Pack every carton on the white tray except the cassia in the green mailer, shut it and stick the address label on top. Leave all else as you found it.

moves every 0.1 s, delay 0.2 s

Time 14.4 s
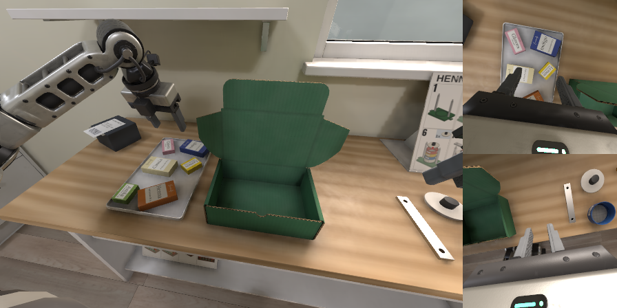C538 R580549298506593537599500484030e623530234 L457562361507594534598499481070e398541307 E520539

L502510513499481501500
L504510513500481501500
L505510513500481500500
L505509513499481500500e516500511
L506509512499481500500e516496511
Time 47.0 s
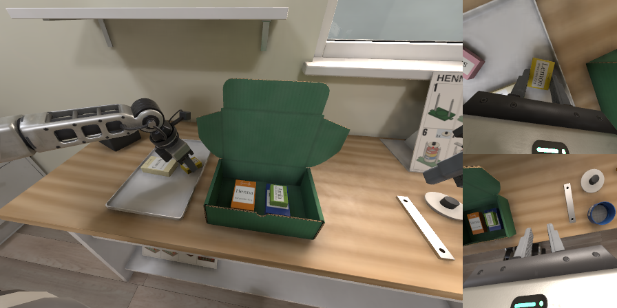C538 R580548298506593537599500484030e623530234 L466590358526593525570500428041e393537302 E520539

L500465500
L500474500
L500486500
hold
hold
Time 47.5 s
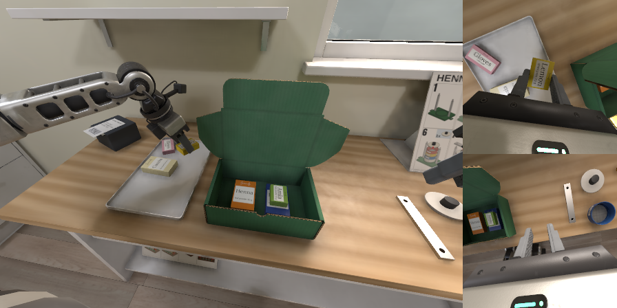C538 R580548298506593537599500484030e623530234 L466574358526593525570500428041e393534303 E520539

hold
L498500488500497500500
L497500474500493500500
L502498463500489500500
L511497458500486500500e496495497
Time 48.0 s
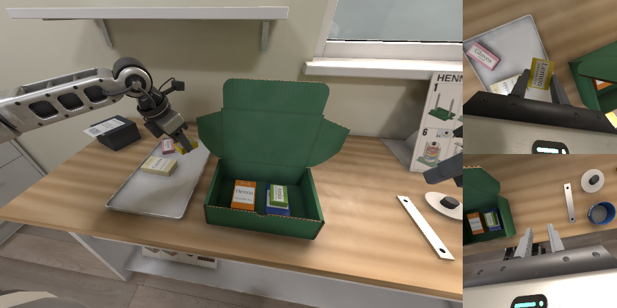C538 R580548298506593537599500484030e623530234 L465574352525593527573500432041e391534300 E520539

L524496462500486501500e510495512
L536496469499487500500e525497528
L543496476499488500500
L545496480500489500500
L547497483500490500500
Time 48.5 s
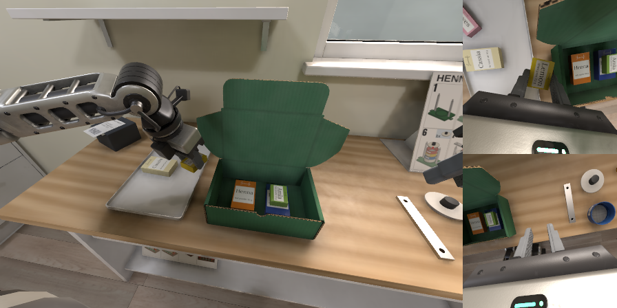C538 R580548298506593537599500484030e624530234 L480572333517593532588500452041e399532309 E520539

L548499485499491500500
L549499487500491500500e558494526
L549500489500490499500
L549501490500490499500
L549503492500491500500
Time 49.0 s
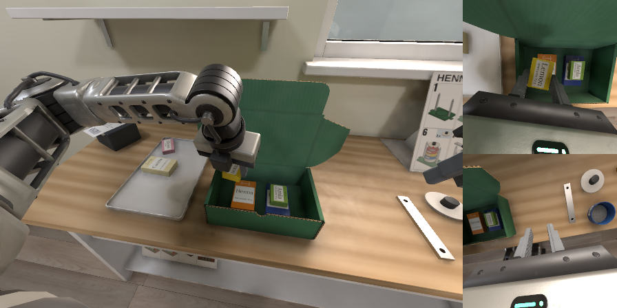C538 R580548298506593537599500484030e623530234 L506571326511593534595500469041e431530325 E520539

L547506494500492500500
L542511495500493500500
L526520497500495499500
L510526499
L501526500
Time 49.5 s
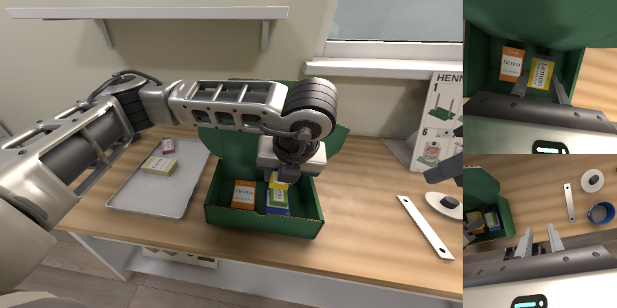C538 R580548298506593537599500484030e623530234 L529578322506593535599500484041e457532326 E520539

L500521500
L500512500
L499504500500500500515
hold
hold
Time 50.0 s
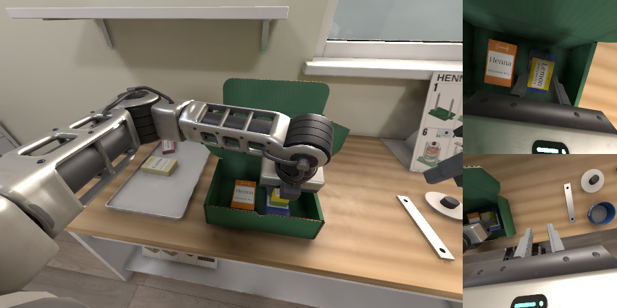C538 R580548298506593537599500484030e623530234 L529586322506593535599500483051e457536326 E520539

hold
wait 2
L500487500
L498474501500500500505
L486470503501498501500
L471474506501496501500e474478502
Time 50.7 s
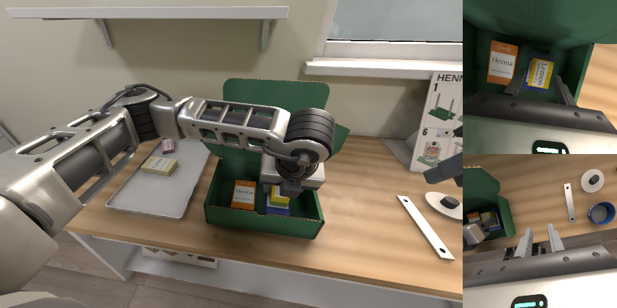C538 R580548298506593537599500484030e623530234 L529580322506593535599500483061e457534326 E520539

L458483508500496500500e460477500
L451493509499495500500e450488498
L449498510499494500500e450498494
L450499511500494500500e449502491
L450499512500494500500e450501486
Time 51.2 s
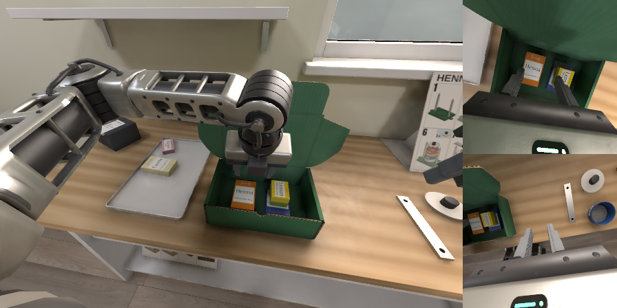C538 R580548298506593537599500484030e624530234 L506572327503593536600500492061e435526325 E520539

L450500513500494501500
L450502514500493501500
L451502516500493500500
L453503520500493500500
L455504524500493501500
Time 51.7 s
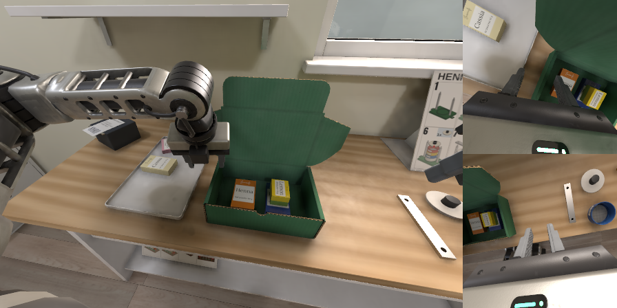C538 R580547298506593537599500484030e623530234 L476572335498593536600500505061e408528315 E520539

L458505529500493501500
L461505534500492500500
L466505539501492500500
L471505541501493501500
L475505544500494501500
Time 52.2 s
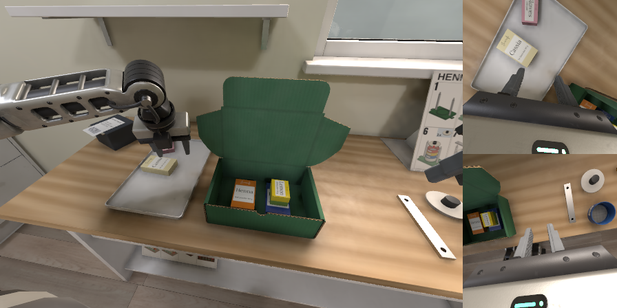C538 R580548298506593537599500484030e623530234 L455575354493593536598500519061e394530304 E520539

L477504545500494500500
L479503545501494500500
L482502543501494500500
L486502536501495500500
L490501526501497500500
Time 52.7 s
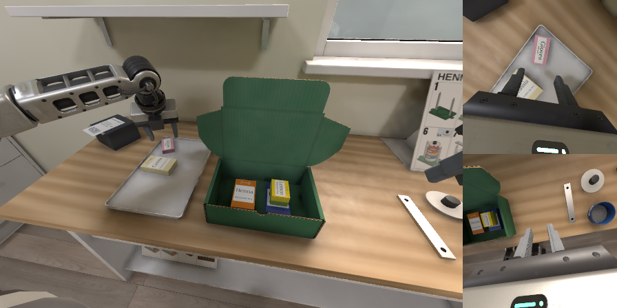C538 R580548298506593537599500484030e623530234 L444576375489593534596500530061e398532307 E520539

L495500513
L500500504
hold
hold
hold
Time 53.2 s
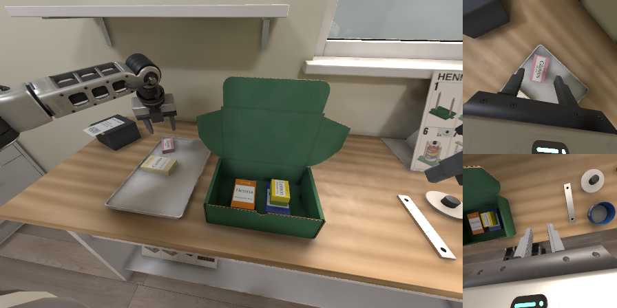C538 R580548298506593537599500484030e623530234 L441577382488593535595500532061e400532309 E520539

hold
L500513500e500500500
L500525500
L500530500
L500529500
L500526500
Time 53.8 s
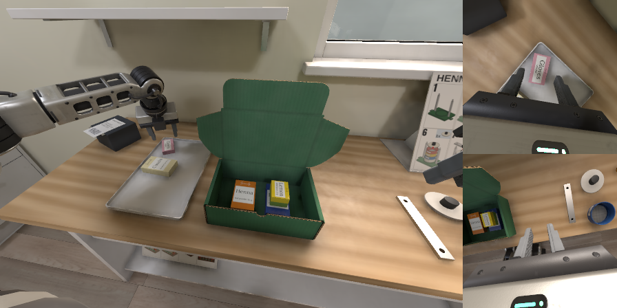C538 R580548298506593537599500484030e623530234 L441588382488593535595500532061e400534309 E520539

L500522500
L500513500
hold
hold
L500500500499500500460
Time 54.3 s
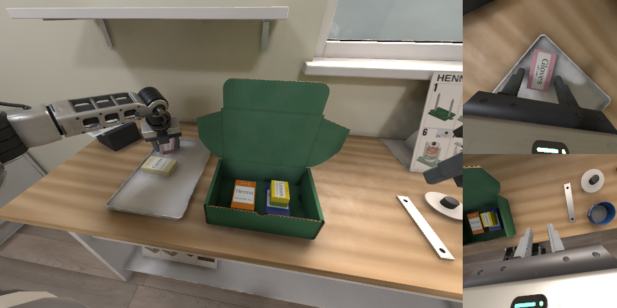C538 R580548298506593537599500484030e623530234 L441596382488593535595500532061e400537309 E520539

L500500500499500500460
L500499500500500500460
L500499500500500500490
L500500500500500500490
L500500500500500500490
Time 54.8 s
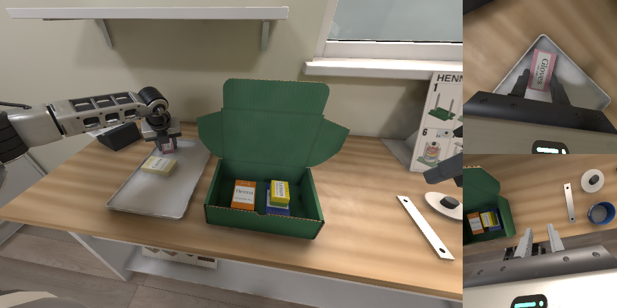C538 R580548298506593537599500484030e623530234 L441595382488593534595500532041e400537309 E520539

L500498500
L500488500
L500476500
L500465500
L500460500
L500465500
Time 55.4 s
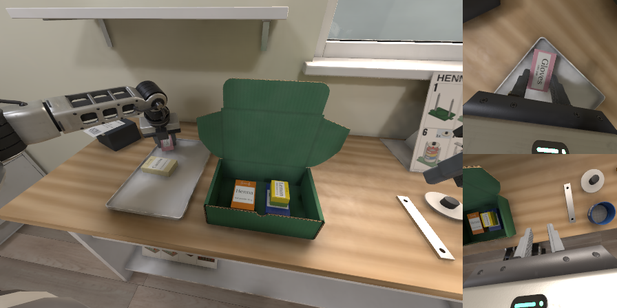C538 R580548298506593537599500484030e623530234 L441588382488593534595500532040e400535309 E520539

L500474500
L500486501
L500496500
hold
hold
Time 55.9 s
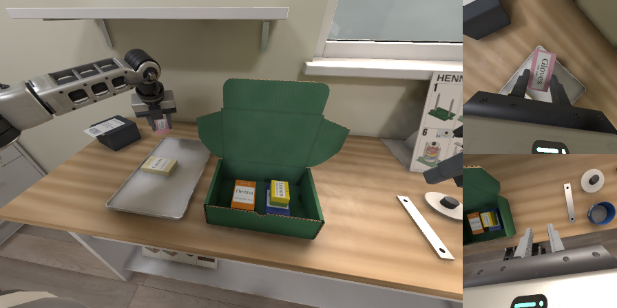C538 R580548298506593537599500484030e623530234 L441574382488593534595500532040e401532310 E520539

L506500489500501500500
L512499476500502500500
L517498464500503500500
L521499457500504499500e489497489
L524499453500505500500e492496491
L525498453499505500500
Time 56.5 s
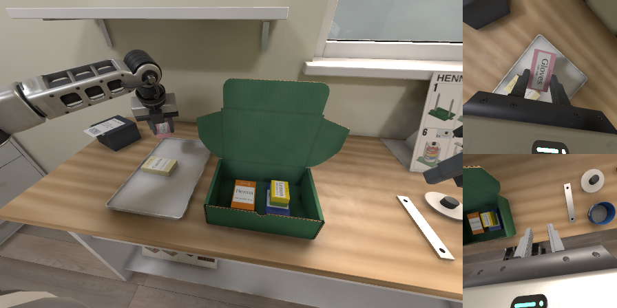C538 R580548298506593537599500484030e624530234 L447574371489593535596500529040e396531306 E520539

L526499454499506500500
L527498455499506500500
L530498456500507500500
L534498459500508500500
L539498464499509500500
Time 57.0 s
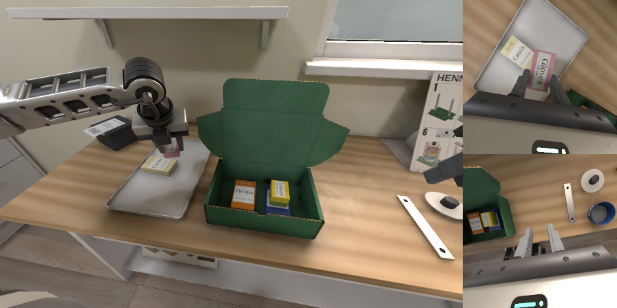C538 R580548298506593537599500484030e624530234 L461573345493593536598500518040e397530306 E520539

L543498470499509500500e532493525
L547498477500510500500
L550499483500511500500
L553500488499511499500
L552503490500511499500
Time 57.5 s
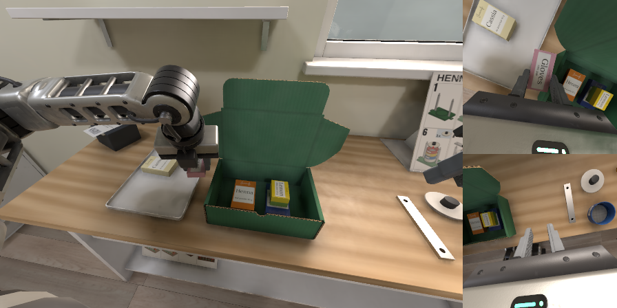C538 R580548298506593537599500484030e623530234 L487572328500593537600501498040e416528319 E520539

L544513492500509499500
L533523494500507499500
L517530498
L505532500e504513500
L500528500
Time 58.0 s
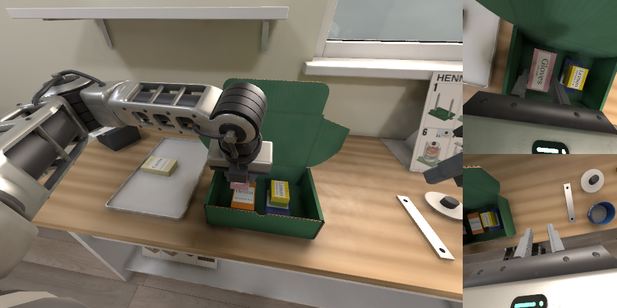C538 R580548298506593537599500484030e623530234 L507581324506593536599500484040e435533325 E520539

L500521500
L499512500
L499504500500500500515
hold
hold
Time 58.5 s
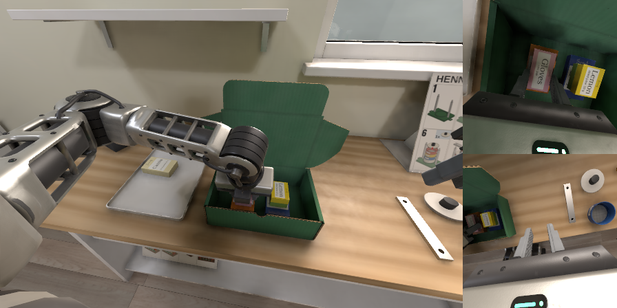C538 R580549298506593537599500484030e624531234 L507591324506593536599499484040e435538325 E520539

hold
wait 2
L500488500
L500475500500501500500
L500464500
L499458500500502501500
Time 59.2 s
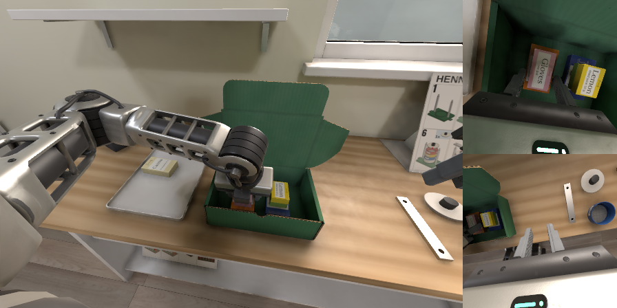C538 R580549298506593537599500484030e624531234 L507587324506593536599499484055e435535325 E520539

L497460501500508501500
L495465502500513500500
L493468502500516500500
L493469502500517500500
L493469503500517500500
